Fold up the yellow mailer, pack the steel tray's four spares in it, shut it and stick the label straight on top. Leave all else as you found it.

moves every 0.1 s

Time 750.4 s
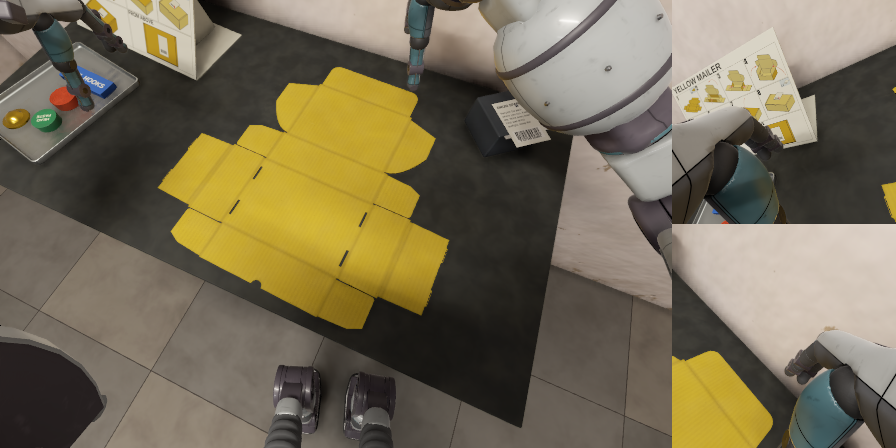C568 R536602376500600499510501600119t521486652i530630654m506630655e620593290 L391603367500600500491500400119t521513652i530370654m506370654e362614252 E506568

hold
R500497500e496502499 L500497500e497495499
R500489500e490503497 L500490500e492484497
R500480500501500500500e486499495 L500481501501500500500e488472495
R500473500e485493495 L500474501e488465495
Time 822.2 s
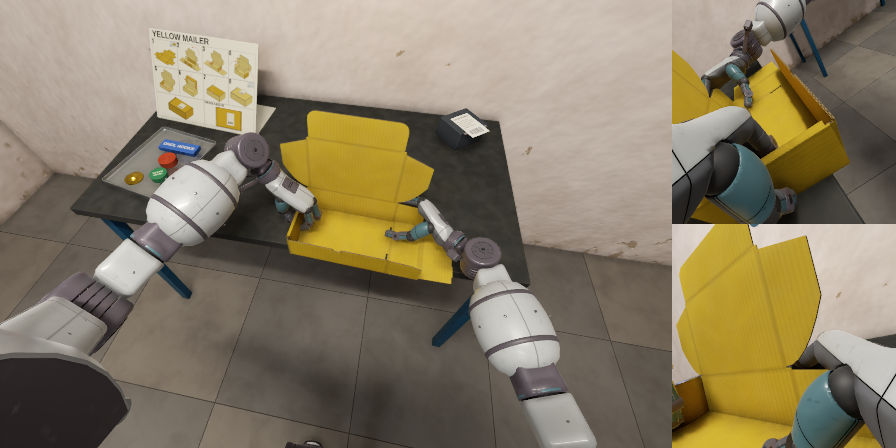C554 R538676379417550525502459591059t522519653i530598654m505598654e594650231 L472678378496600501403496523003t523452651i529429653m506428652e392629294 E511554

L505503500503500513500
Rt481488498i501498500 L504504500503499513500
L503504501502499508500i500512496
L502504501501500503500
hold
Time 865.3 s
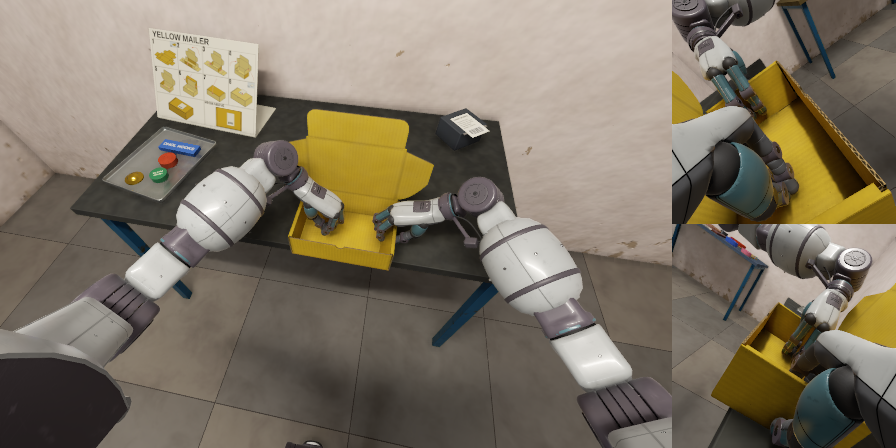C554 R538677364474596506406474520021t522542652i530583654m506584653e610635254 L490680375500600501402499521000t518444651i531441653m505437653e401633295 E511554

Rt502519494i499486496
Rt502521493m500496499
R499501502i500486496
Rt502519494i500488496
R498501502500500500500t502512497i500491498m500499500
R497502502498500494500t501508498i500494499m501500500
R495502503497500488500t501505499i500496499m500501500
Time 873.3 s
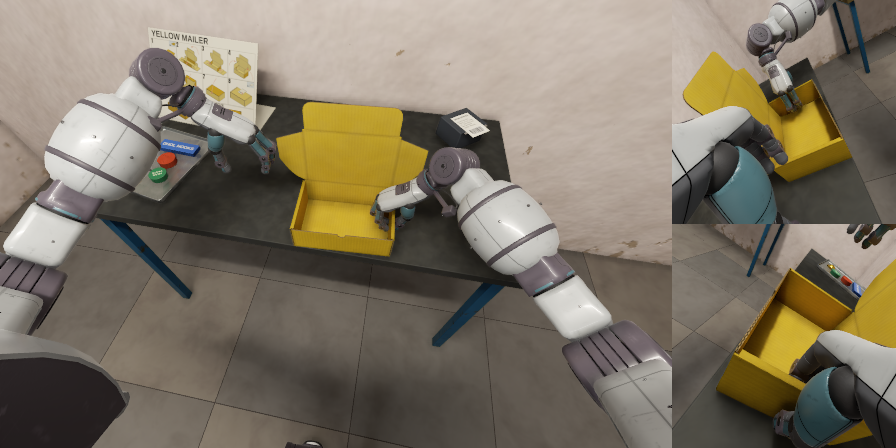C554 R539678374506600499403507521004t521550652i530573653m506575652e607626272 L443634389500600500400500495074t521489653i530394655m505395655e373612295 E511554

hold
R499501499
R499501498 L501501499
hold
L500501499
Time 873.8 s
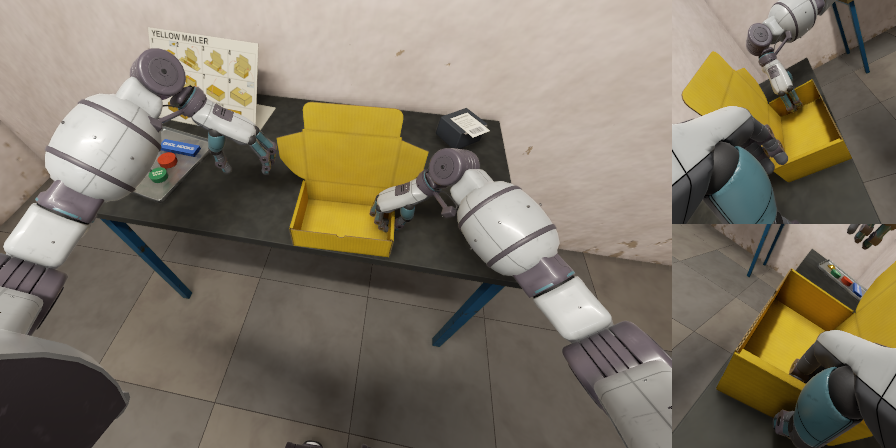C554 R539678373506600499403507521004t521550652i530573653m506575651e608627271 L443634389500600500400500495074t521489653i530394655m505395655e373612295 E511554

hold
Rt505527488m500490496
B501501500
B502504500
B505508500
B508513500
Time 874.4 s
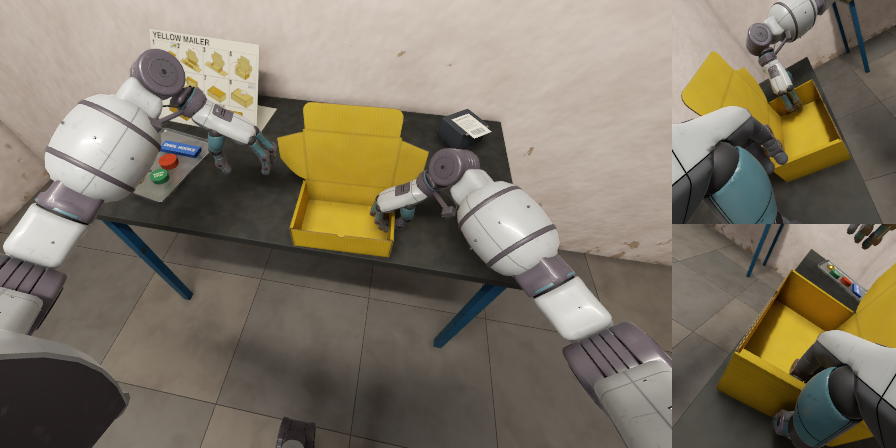C554 R539678374506600499402506521004t521550652i530573653m505575651e608627271 L443634389500600500400500495074t521489653i530394655m505395655e373612295 E511554

B511518500
B513523500
B516527500
R499501500 B518530500
B519533500
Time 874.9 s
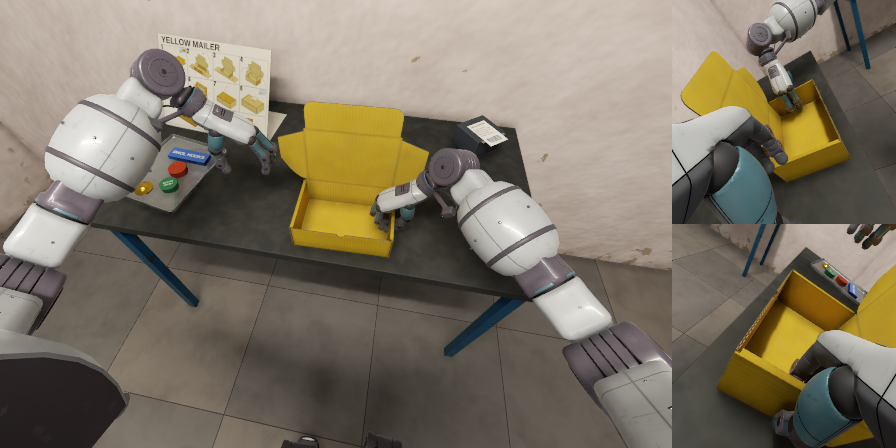C554 R539678373506600499403506521003t521550652i530573653m505575651e609627270 L443634389500600500400500495074t521489653i530394655m505395655e375612294 E511554

B520535500
B522536500
B523537501
B523538501
B523539500
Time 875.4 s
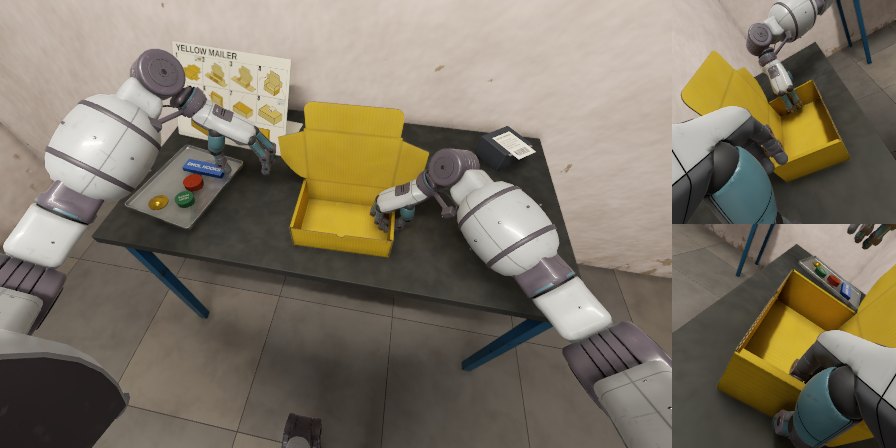C554 R539678373506600499403507521003t521550652i530573653m505575651e609627270 L443634389500600500400500495074t521489653i530394655m505395655e375612293 E511554

B522538500
B521536500
B520534500
Ri500486495m501490495 B519532500
B517529500
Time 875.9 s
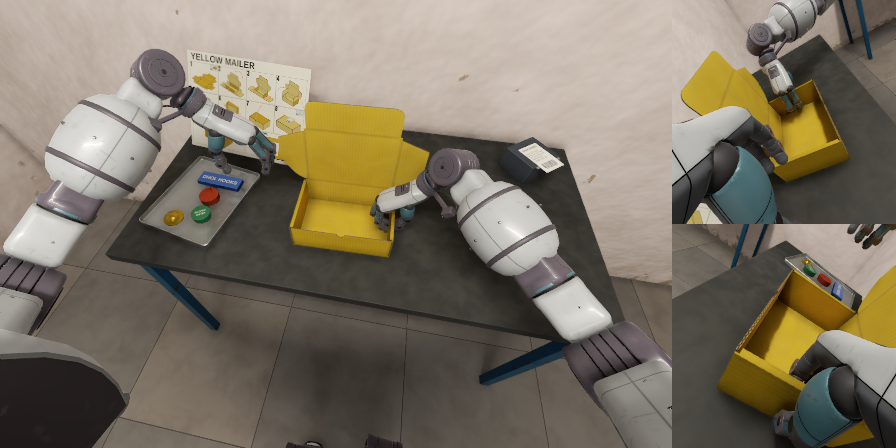C554 R539678373506600498403507521003t521550652i530573653m506575651e609627270 L443634389500600500400500495074t521489653i530394655m505395655e375612294 E511554

B515525500
B513521500
B510517500
B507513500
B504508500
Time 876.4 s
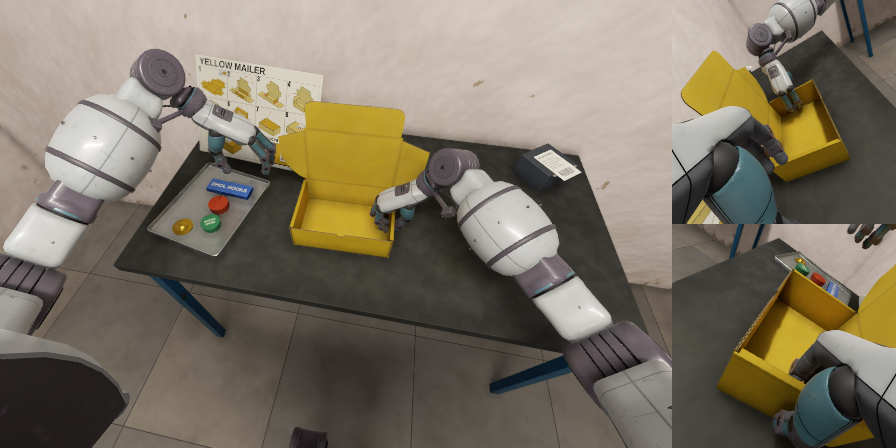C554 R539678373507600498403507521003t521550652i530573653m506575651e608627271 L443634389500600500400500495074t521489653i530394655m505395655e374612294 E511554

hold
hold
hold
hold
hold
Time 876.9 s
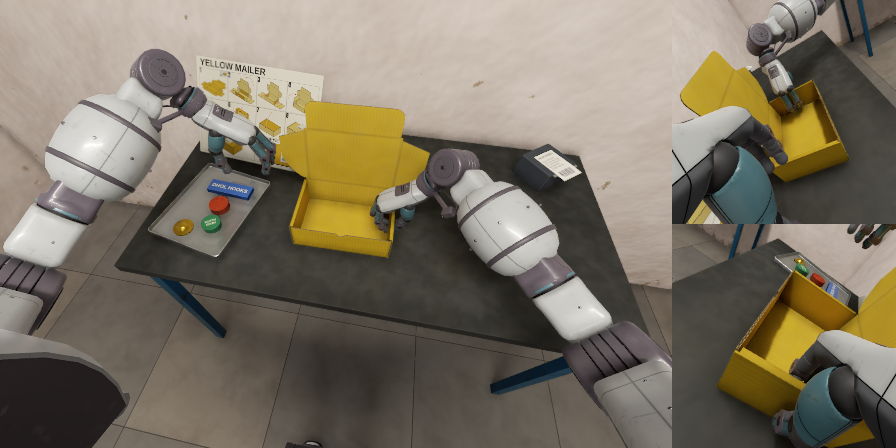C554 R539678373506600499403507521003t522550652i530573653m506575651e607627271 L443634389500600500400500495074t521489653i530394655m505395655e373612295 E511554

hold
hold
hold
Rt504526489i499487495
Rt502513496i500494498m500495498
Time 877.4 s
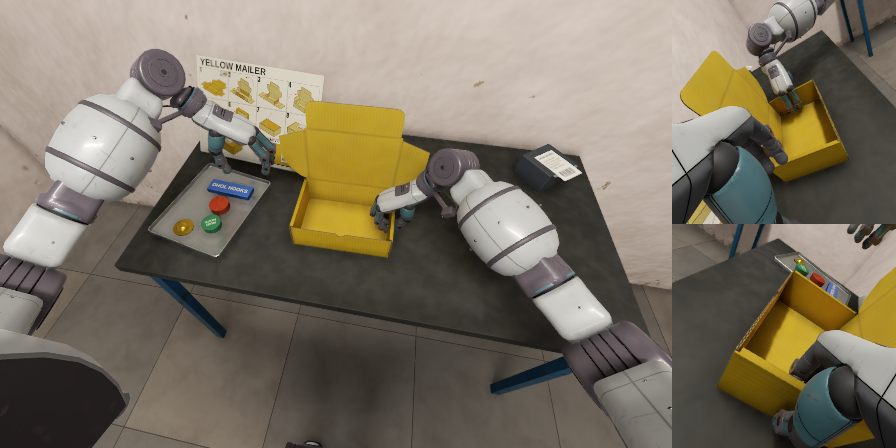C554 R539678373506600499403507521004t522550652i530573653m506575651e607627271 L443634389500600500400500495074t521489653i530394655m505395655e373612295 E511554

Rt500499500i501500500m500499500
Ri500501500m500501500
Ri500501500
Rt500500499m500501500
Ri500502500m500502500
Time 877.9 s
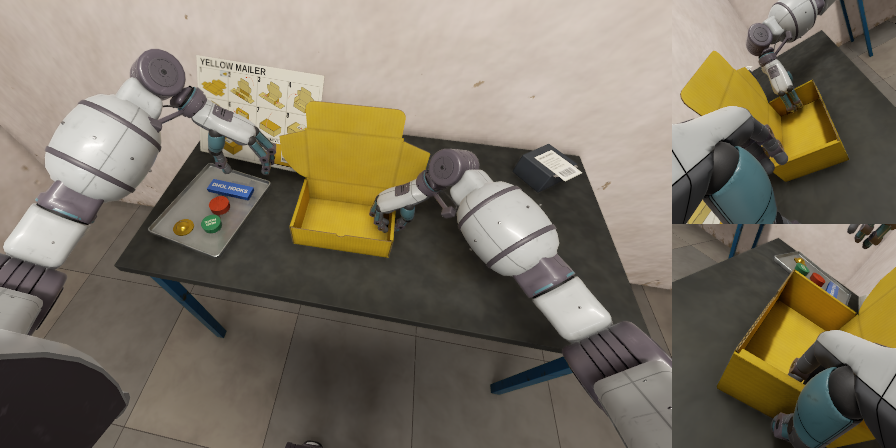C554 R539678373507600499403507521008t521547652i530575654m506576652e607627271 L443634389500600500400500495074t521489653i530394655m505395655e373612295 E511554

Rt500498500i500503500m500503500
Rt500499500
Ri500501500m500501500
Rt500497500
R499493500500499499500t500493501i500500501m500501502
R498482500500497498500t500493501
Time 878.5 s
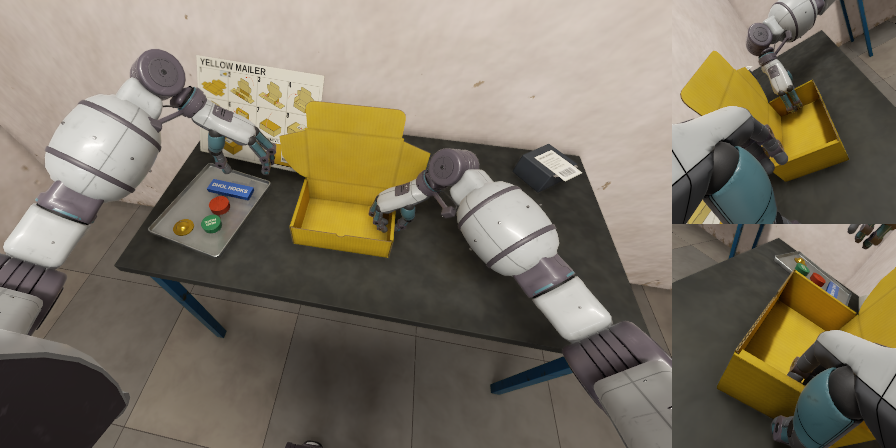C554 R539677373507600499402507521015t521543652i530578654m506579652e608626272 L443634389500600500400500495074t521489653i530394655m505395655e373612295 E511554

R498470498500497500500i500501501m500501502
R498464494500498504500t500497500m500500501
R501463490501499506500t500498500m500499501
R503464486501500506500
R503474488500500504500
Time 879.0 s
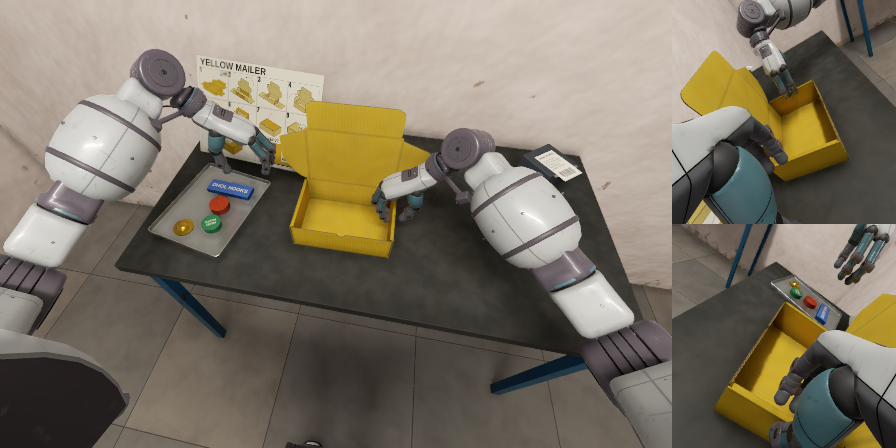C554 R538659369501600501402501518021t521537653i530578655m506579655e613623270 L443634389500600500400500495074t521489653i530394655m505395655e373612295 E511554

R501488494
hold
R500501501
hold
hold
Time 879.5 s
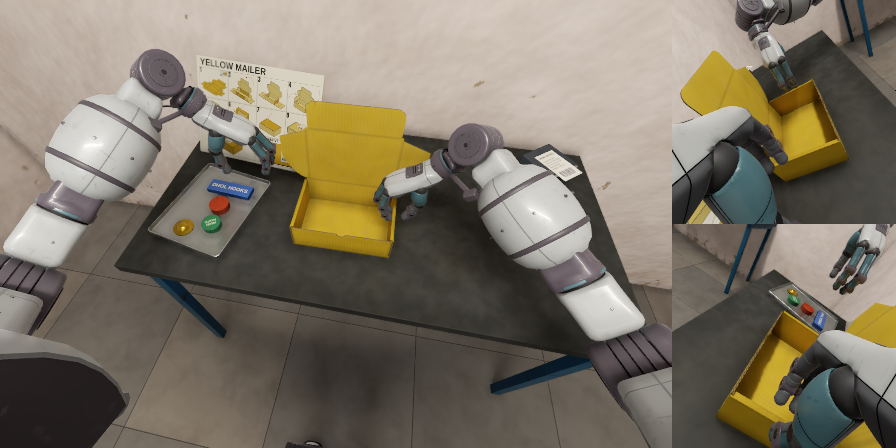C554 R539656368500600500402500518021t521537653i530578655m506579655e614623270 L443634389500600500400500495074t521489653i530394655m505395655e373612295 E511554

hold
R501499501
hold
hold
hold
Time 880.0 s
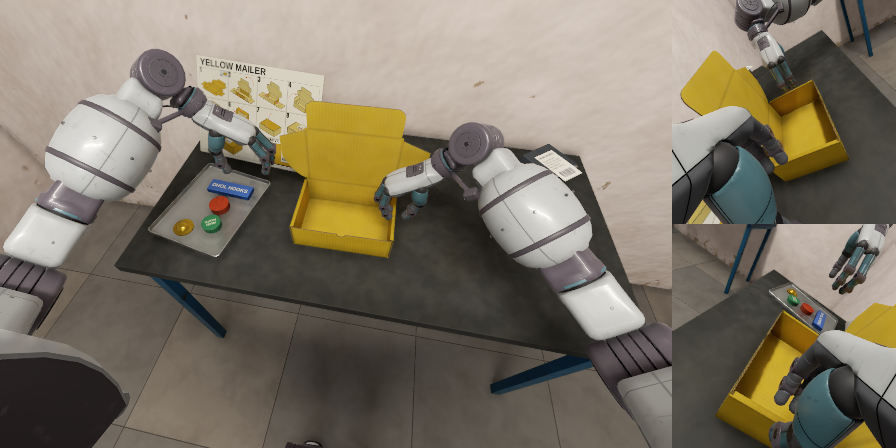C554 R539656368500600500402500518021t521537653i530578655m506579655e614623270 L443634389500600500400500495074t521489653i530394655m505395655e373612295 E511554

Rt500501501i500498500m500498500
R500501500t500504501i500495500m500495500
R500502500i500495500m500495500
R500503500t500506500i500494500m500495500
R500503501t500506500i500494500m500495500
R500503500t500506500i500494500m500495500
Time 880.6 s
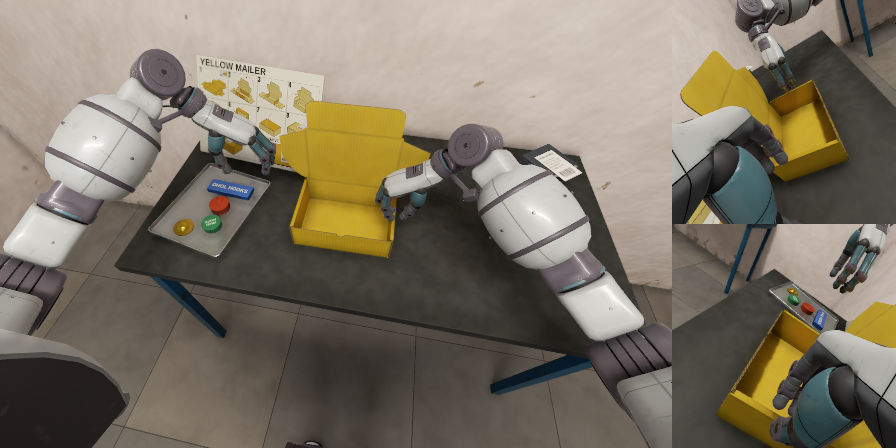C554 R539657368500600500402500518008t521543654i530571655m506572655e614623270 L443634389500600500400500495074t521489653i530394655m505395655e373612295 E511554

R500502500t500506500i500494500m500494500
R500502500t500506500i500495500m500494500
R500503500t500505498i499497499m500498499
R500503500t502516495i499489496m500495498
R500503500t502522492i499486494m501493497
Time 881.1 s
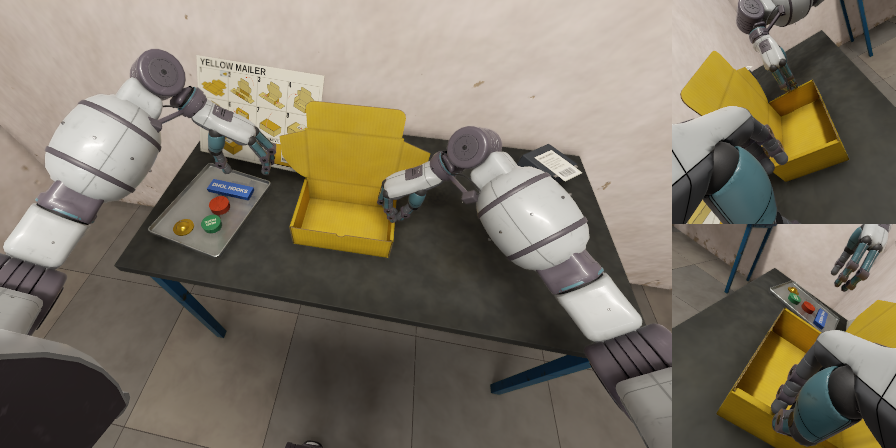C554 R539659368500600500402500518000t521551653i530565655m506566654e614624270 L443634389500600500400500495074t521489653i530394655m505395655e373612295 E511554

R500503500i499486494
R499506500t502512496i499490496m500497499
R499510500t501503499i500495499m500501500
R499514500t501499500i501499500m499502501
R499518499t501500499
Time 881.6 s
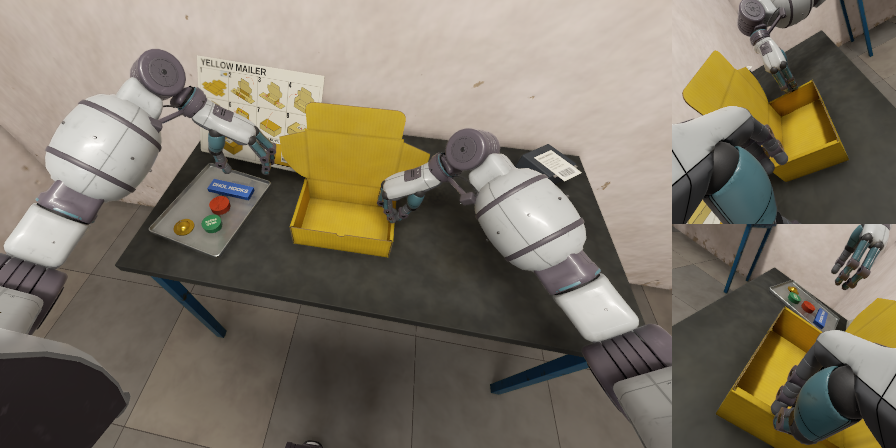C554 R539660369499600500402499518000t520551653i530564655m506563653e613624270 L443634389500600500400500495074t521489653i530394655m505395655e373612296 E511554

R500521499m500502501
R500523499m500503501
hold
R502523498t501504498i501504501
hold
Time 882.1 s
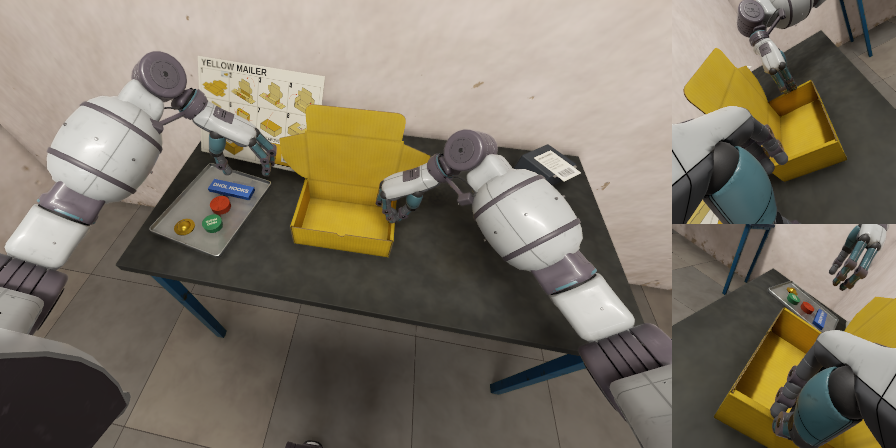C554 R538661370499600500402499518000t520547653i530560653m506560651e612625271 L443635389500600500400500495074t521489653i530394655m505395655e374613296 E511554

Rt502517494i500497499m500500501
R503519498t502519494i500496498
R504507498t503517495i500496499
R505494499t503517495
R505489509
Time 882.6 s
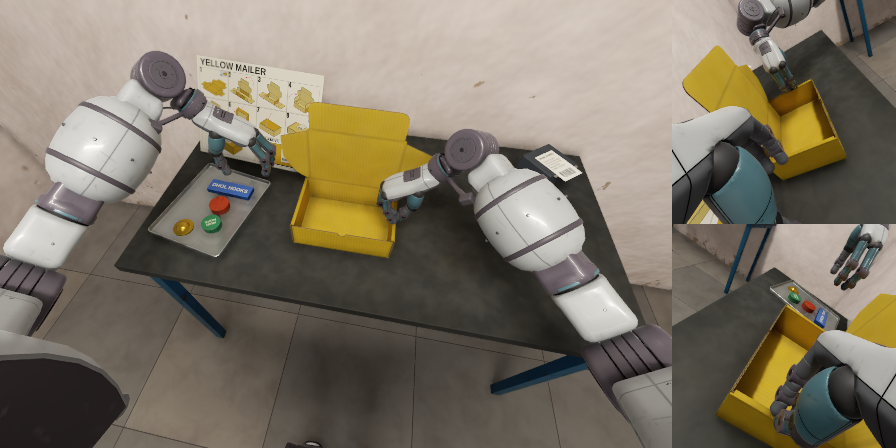C554 R538660368500600499402500518000t520551652i531563654m506561652e613624270 L443635388500600500400500495074t521489653i530394655m505395655e373613294 E511554

R505489519
R503495523t503515495i498491496
R502504520t503516495i498490496m500498499
R501508513t503517494
R501510505t504518494i499489496m500497499
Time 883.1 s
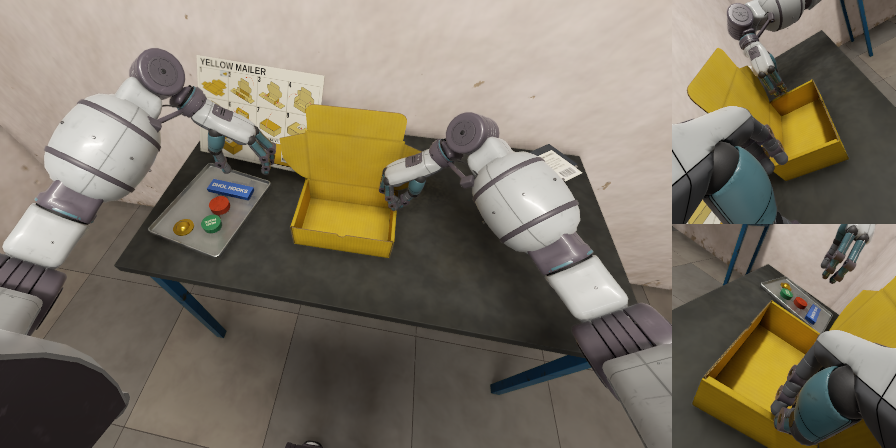C554 R540658378500600500402500518000t520552653i530563654m506562653e610621277 L443634389500600500400500495074t521489653i530394655m505395655e373612295 E511554

R499514499t504519493i499488495
R498515498t503511496i500493497m500499500
R498518499t502503499i500499500m500503502
R498522499t503514495i499493497m500500501
R499523498t504523491i499488495m500498500
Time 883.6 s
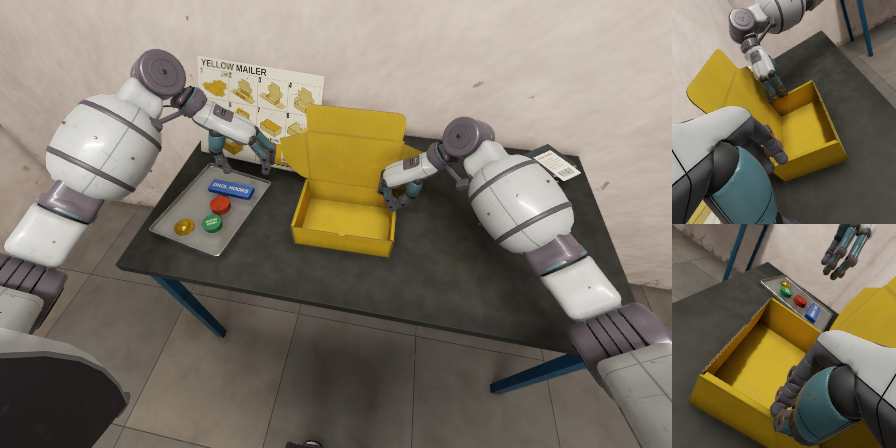C554 R540661380500600501402499518000t520550653i530561653m506560651e609622278 L443634389500600500400500495074t521489653i530394655m505395655e374613296 E511554

Rt504525490
Rt505527490i499488495
R502522498t505527489m500499500
R502520498t505528488i498487494 L498500504t500501500m500499500
R503508498t505524490i498490495 L481507508500501500500t500504500i500497500m500496500
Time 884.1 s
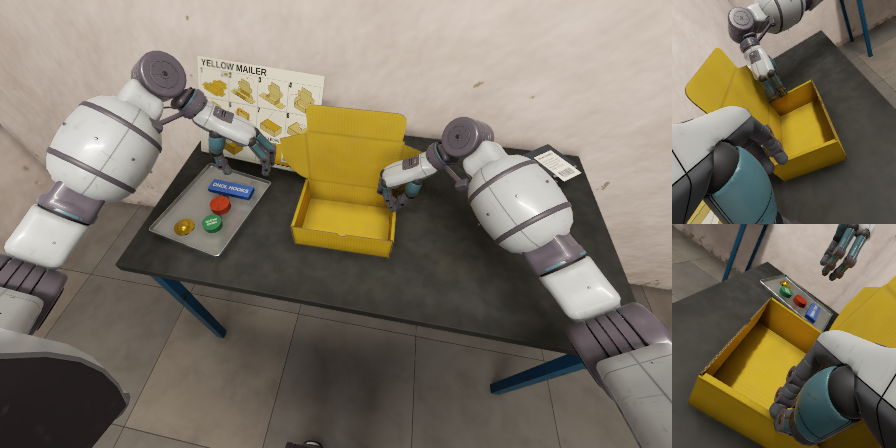C554 R539661380500600501402499518000t519551653i531559653m506559651e609622278 L443635389500600500400500495074t521489653i530394655m505395655e373613296 E511554

R504495497t505526490i498489495 L462515512500502500500
R503479492499503501500t506528488i498486493m501496499 L452518514500502500500
R503465488500507502500i499484492 L452518512500503500500
R509468483500512505500t505523491i499486494m501496499 L457522509
R516482481499515508500t504523490m500496498 L462530507500502501500
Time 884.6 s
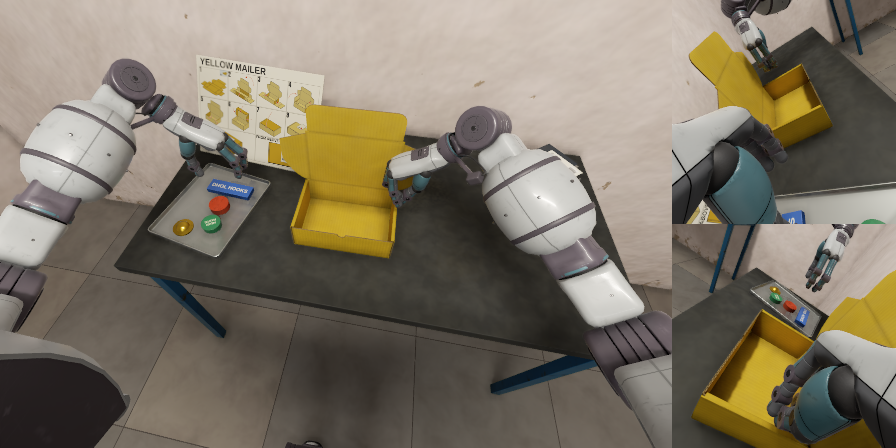C554 R541649374497600500404497527000t520554652i535559653m506562653e614621272 L420644394501600500400501499081t521493653i530391655m505391655e369609293 E511554

R521491481498517510500t504521492i494491496m500496498 L473538505
R522492483498517511500t504518493m500497498 L484542504
R522494483499516511500t504519492m501496498 L493545502
R521494483499516510500t504514494i499492496m500498499 L498542500
R521493482499517510500t504511495i499494497m500499500 L500527498
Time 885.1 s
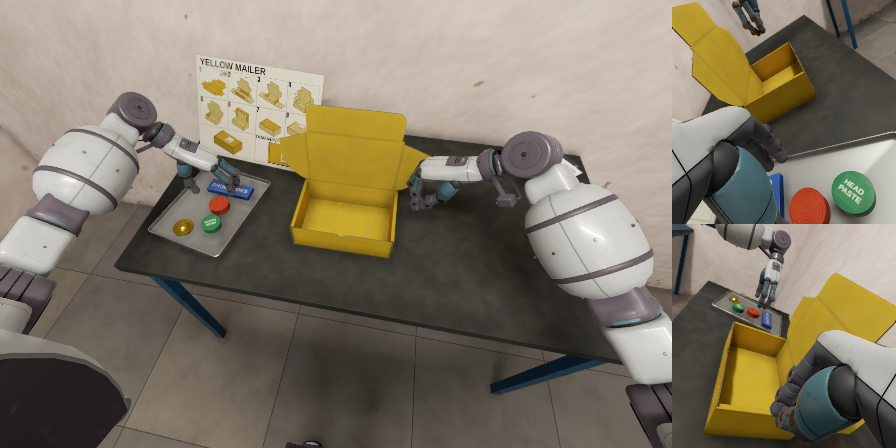C554 R551644365479598502418481555000t519554652i531562654m506562653e623626252 L412664396501600500400501501081t521493653i530391655m505391655e371613291 E511554

R521493482499517510500t503510496i500495498 L501511499
R520494485499516510500t502507497i500497499m500500501
R518495489500516510500t502500499i500501500m499503501
R517496494501517510500t501499500i500502501
R515495498502517509500
